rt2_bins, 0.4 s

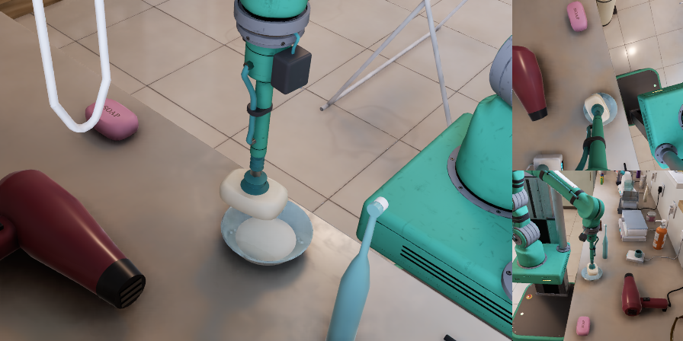R 235 371 894, 0 0 -100, -11 -99 0, 0. Camera -105 814 1425, 45 -59 -67, -75 -66 7

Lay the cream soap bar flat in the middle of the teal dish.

0 114 124 116 129 128 134 255
